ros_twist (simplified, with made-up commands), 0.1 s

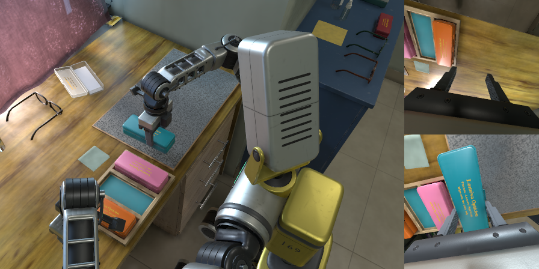R 411 -82 94, 0 0 -100, 1 -100 0, 59. L 384 290 172, 26 0 -97, 2 100 0, 67. Base. Camera 39 485 961, 23 -58 -78, -88 -47 10

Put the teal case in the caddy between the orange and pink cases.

right_twist: {linear: {x: -0.045, y: 0.215, z: 0.043}, angular: {x: 0.01, y: 0.00, z: -0.05}}
right_gripper: {position: 0.049}
left_twist: {linear: {x: 0.000, y: 0.000, z: 0.000}, angular: {x: 0.00, y: 0.00, z: 0.00}}
left_gripper: {position: 0.067}
cmd_vel: {linear: {x: 0.000, y: 0.000}, angular: {z: 0.00}}
